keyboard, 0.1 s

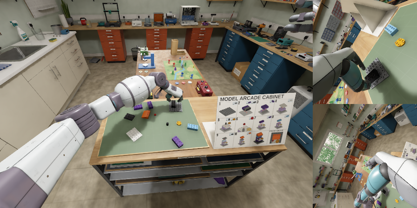R 382 53 408, -74 12 66, 65 38 66, 119, tips 21 -14 152, 30 130 154, 6 130 155. L 131 601 676, 6 93 36, -100 3 9, 27, tips 21 -25 153, 22 -91 155, 9 -54 93. Camera 670, 0 69 73, 100 0 0

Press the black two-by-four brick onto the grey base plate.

L> a1 x1
